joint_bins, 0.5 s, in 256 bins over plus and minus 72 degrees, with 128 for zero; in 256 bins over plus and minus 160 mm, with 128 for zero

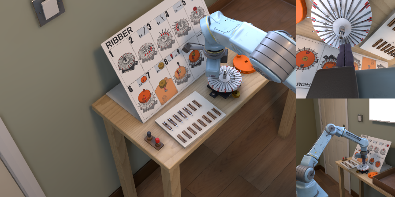R joints -29 48 -45 89 18 70 97, 626 17 828, 0 0 -100, -60 80 0, 0. Torso joints 397. Camera 4 796 1887, 51 -40 -77, -69 -72 -8

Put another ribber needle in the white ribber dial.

128 128 128 128 129 127 128 0 128
